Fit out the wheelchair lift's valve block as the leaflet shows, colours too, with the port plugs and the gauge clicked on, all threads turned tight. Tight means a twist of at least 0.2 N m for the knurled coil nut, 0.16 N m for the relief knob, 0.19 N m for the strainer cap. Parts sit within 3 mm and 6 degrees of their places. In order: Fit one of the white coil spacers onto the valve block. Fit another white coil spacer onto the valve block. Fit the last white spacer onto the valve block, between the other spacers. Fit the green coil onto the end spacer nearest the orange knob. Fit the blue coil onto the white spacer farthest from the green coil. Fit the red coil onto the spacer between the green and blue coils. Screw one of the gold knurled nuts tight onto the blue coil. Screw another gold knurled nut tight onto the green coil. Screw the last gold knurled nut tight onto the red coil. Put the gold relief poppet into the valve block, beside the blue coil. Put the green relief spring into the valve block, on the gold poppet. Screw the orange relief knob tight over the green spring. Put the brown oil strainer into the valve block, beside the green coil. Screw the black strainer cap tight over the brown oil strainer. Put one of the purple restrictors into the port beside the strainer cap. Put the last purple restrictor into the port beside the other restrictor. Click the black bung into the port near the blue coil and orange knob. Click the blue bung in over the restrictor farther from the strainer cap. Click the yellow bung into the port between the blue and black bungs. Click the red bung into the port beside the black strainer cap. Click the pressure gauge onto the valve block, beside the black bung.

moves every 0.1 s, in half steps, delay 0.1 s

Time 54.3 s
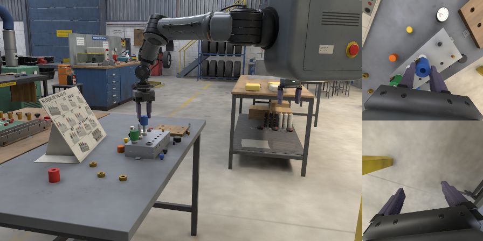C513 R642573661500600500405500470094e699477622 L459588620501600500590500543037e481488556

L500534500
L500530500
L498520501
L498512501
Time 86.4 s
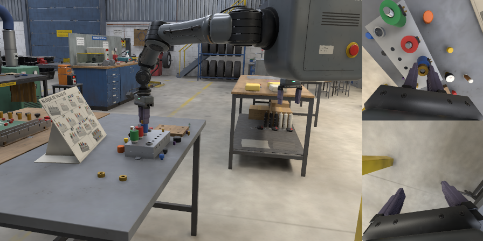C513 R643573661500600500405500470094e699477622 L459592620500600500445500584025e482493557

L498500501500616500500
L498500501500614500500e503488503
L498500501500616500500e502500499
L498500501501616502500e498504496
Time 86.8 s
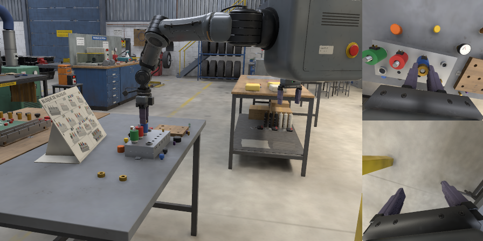C513 R642573661500600500405500470094e699477622 L459592620500600500530500595025e482489558

L498500501500616500500
L498500501500616500500e501500502
L498500501500616500500
L498500501500616500500e499502498
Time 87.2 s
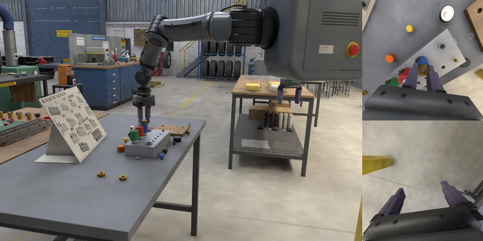C513 R642573661500600500405500470094e699477622 L459592620500600500593500537025e483489558

Re500500500 L498500501502616499500e498504495
L498500501502616499500e498506496
L498500501500614500500
L498500501500616500500e503496501
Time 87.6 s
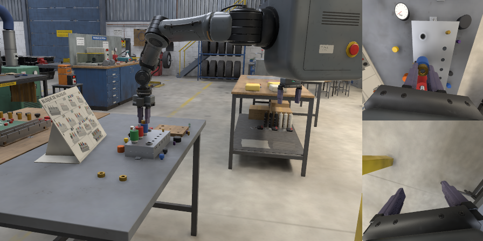C513 R642573661500600500405500470094e699477622 L459592620500600500588500452025e482489558

L498500501500608500500
L498500501500568500500
hold
hold
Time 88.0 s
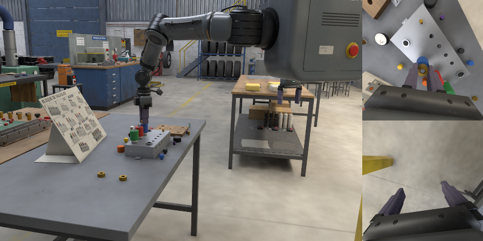C513 R642573661500600500405500470094e699477622 L459593620500600500543500410025e483487558

hold
L498500501500498500510
L498500501500494500500
L498500501500484500500
L498500501500470500500
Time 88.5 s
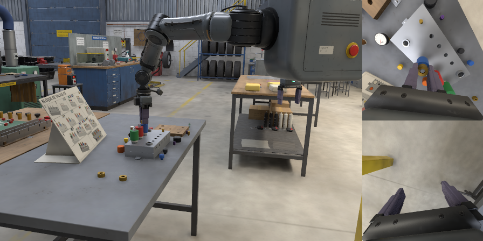C513 R642573661500600500405500470094e699477622 L459592620500600500545500411026e483487558

L500500500500436500500
L502500499500402500500
L500500500500386500500
L500500500500384500500
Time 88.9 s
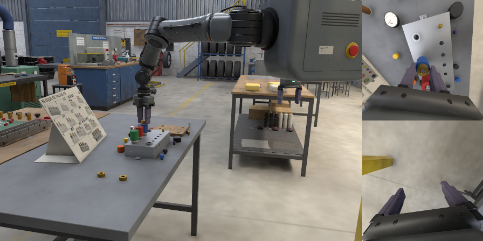C513 R642573661500600500405500470094e699477622 L459592620500600500586500449035e482490557

L500500500500386500500
L500500500500386500500
L500500500500384500500
L500500500500384500500
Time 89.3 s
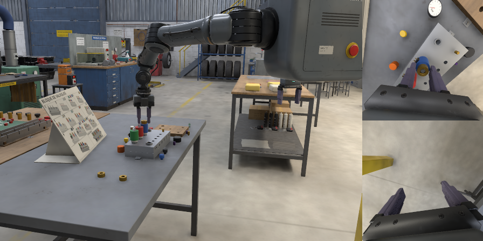C513 R642573661500600500405500470094e699477622 L459592620500600500594500533035e482495556

L500500500500384500500
L500500500500386500500
L500500500500386500500
L500500500500384500500e502504499
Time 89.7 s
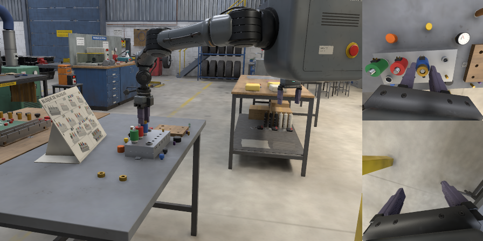C513 R642573661500600500405500470094e699477622 L459592620500600500534500594035e482499555

L500500500500384500500
L501500502500386500500e502498504
L502502499500386500500e499496498
L500498500500384500500
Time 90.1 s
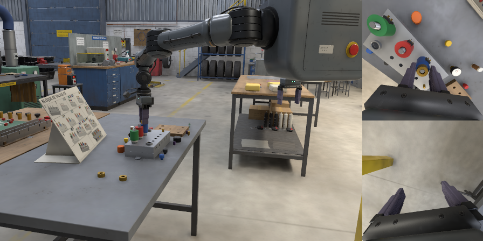C513 R642573661500600500405500470094e699477622 L459592620500600500449500586035e482500555

L499500498499384498500e502498499
L500500500500386500500
L501498502500384500500e500500500
L501502497500384500500e498500501
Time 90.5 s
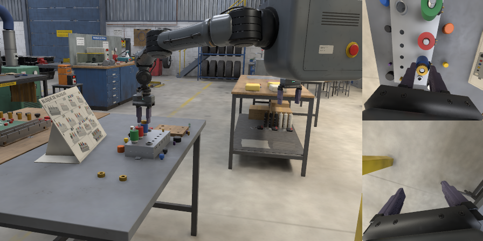C513 R642573661500600500405500470094e699477622 L459592620500600500401500516035e482500555

L500500500500386500500
L500500500500392500500e500498500
L500500500500432500500
hold
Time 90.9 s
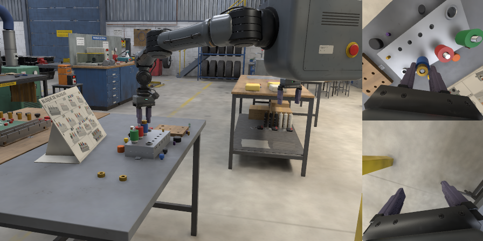C513 R642573661500600500405500470094e699477622 L459592620500600500420500440035e482500555

hold
L500500500500500500500
hold
L500500500500500500481
L500500500500502500500
L500500500500506500500
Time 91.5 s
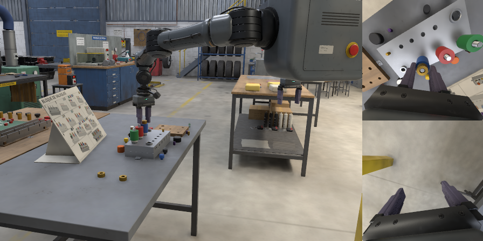C513 R642573661500600500405500470094e699477622 L459592620500600500423500436035e482500555

L500500500500514500500
L500500500500528500500
L500500500500564500500
L500500500500598500500
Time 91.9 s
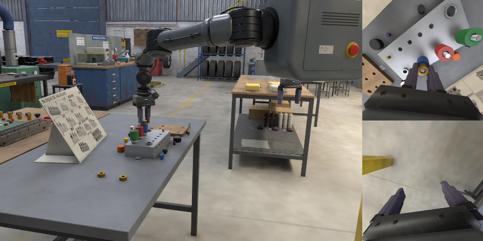C513 R642573661500600500405500470094e699477622 L459592620500600500413500451026e482499555

L499500498500614500500e498478505
L499500498500616500500
L499500498500616500500
L499500498500616500500
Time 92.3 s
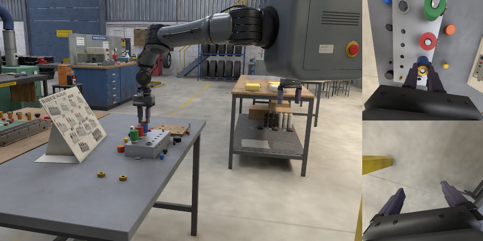C513 R642573661500600500405500470094e699477622 L459592620500600500406500534026e482496556

L497500499500616500500
L497500499500616500500
L497500499501614502500e501474506
L497500499501616502500
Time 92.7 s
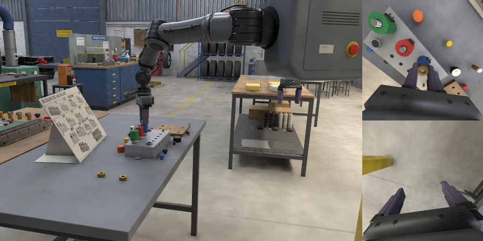C513 R643573661500600500405500470094e699477622 L459592620501600500467500594026e482492557

L497500499501616502500e499488503
L497500499501616502500e497500499
L498500501501616502500e497502499
L498500501500616500500e502502499
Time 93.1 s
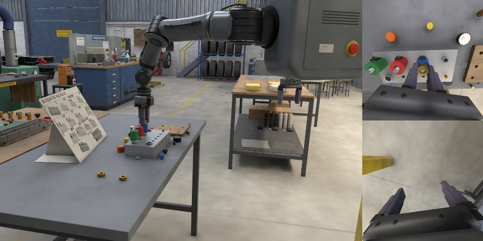C513 R642573661500600500405500470094e699477622 L459593620500600500552500586026e482489557

L498500501500616500500
L498500501500616500500e501502502
L498500501500616500500
L498500501500616500500e502502499
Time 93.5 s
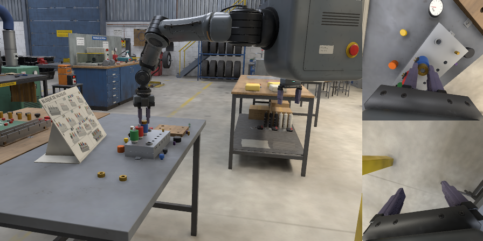C513 R642573661500600500405500470094e699477622 L459593620500600500599500515026e482489558

L498500501502616499500e497504497
L498500501502616499500e497502497
L498500501500616500500
L498500501500608500500
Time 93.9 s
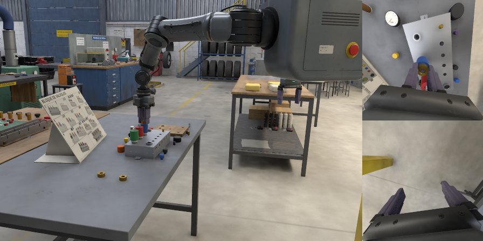C513 R642573661500600500405500470094e699477622 L459593620500600500575500434026e482489557

L501500502500476500500
hold
hold
hold
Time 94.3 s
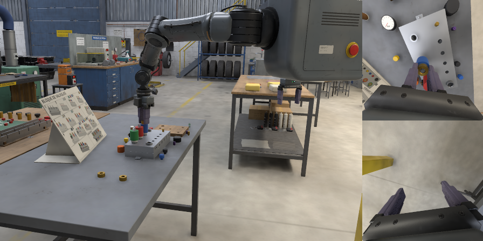C513 R642573661500600500405500470094e699477622 L459593620500600500574500433026e482489558

hold
L500500500500532500500e501502497
L500500500500564500500
L500500500500566500500
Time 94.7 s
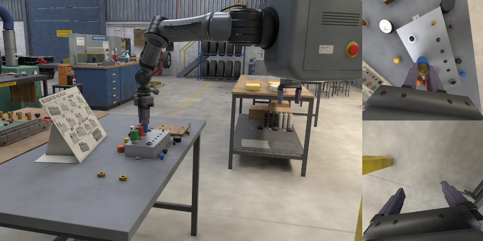C513 R642573661500600500405500470094e699477622 L459593620500600500563500422026e482489557

L501500502500556500500
L500500500500550500500
L500500500500544500500
L500500500500528500500
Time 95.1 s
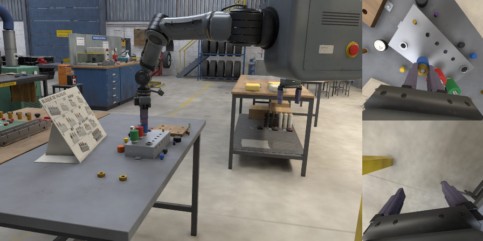C513 R642573661500600500405500470094e699477622 L459593620500600500526500403026e483487558

hold
hold
L500500500500502500515
hold
hold
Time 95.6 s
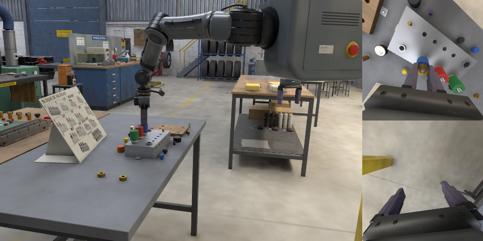C513 R642573661500600500405500470094e699477622 L459593620500600500518500402026e483487558

hold
hold
hold
L500494500
L500472500
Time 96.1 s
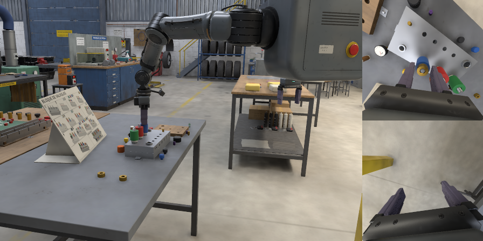C513 R642573661500600500405500470094e699477622 L459593620500600500518500402041e483487558

L498452496500496500500
L496450477500476500500
L497462451500452500500
L497482420500430500500
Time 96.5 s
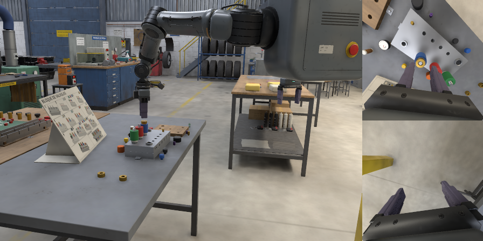C513 R642573661500600500405500470094e699477622 L459583617500600500530500405041e480481554

L494500400499416498500
L494512391499410498500
L494516391500410500500
L494520391500410500500
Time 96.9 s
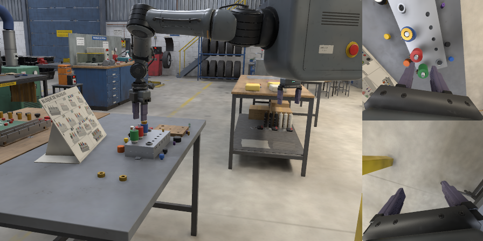C513 R642573661500600500405500470094e699477622 L457584595500600500581500441041e470482533

L495520392500408500500
L495520392499408498500
L494520391499410498500
L492522391500410500500
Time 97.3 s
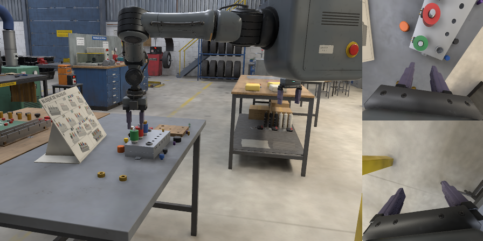C513 R642573661500600500405500470094e699477622 L456588571500600500600500507041e465486508

L493522393500408500500
L494522391499408498500
L494522391500410500500e530518403
L494526395500410500500e533520408
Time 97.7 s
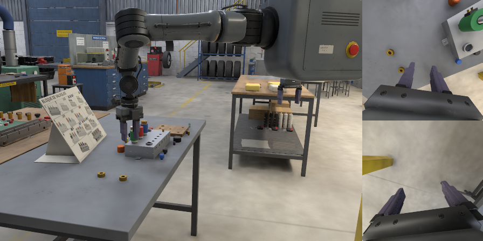C513 R642573661500600500405500470094e699477622 L454593547500600500572500570041e468490486

L495536399499410498500e534520421
L494550406500410500500
L496562418500414500500e518498463
L497564446498432501500e498484501
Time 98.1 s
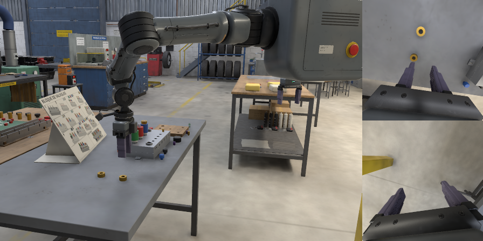C513 R642573661500600500405500470094e699477622 L452602525500600501511499599041e475494468

L496556477500456500500e484482527
L498544496500478500500e484488532
L501532497e487494526
L502518499e492494517
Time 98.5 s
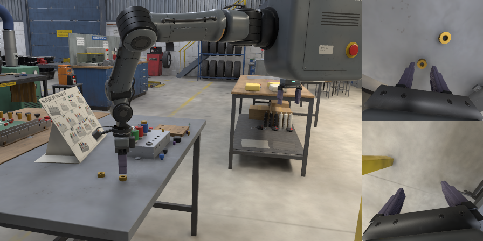C513 R642573661500600500405500470094e699477622 L452613520500600500482500598041e473491472

L500506500500500500500e495496509
hold
L500500500
hold
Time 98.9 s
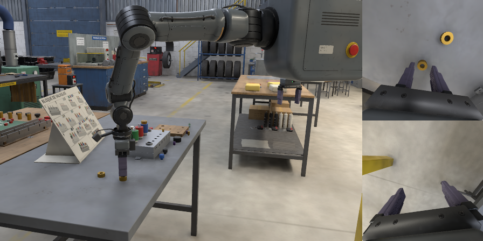C513 R642573661500600500405500470094e699477622 L452615520500600500482500598041e472490474

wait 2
L502516499
L502530499
L502528499
L500518500
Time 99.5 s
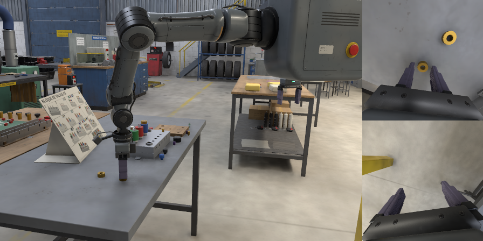C513 R642573661500600500405500470094e699477622 L452618520500600500482500598041e471491477

L499508498e493496510
Le496494506
L500502500
hold
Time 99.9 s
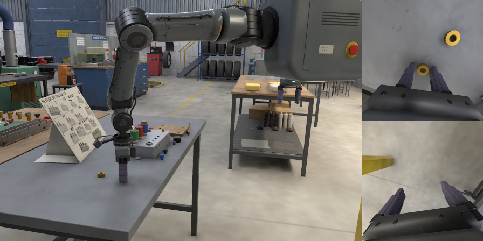C513 R642573661500600500405500470094e699477622 L452621520500600500482500598041e470490479

hold
hold
L500500500500500500475
hold
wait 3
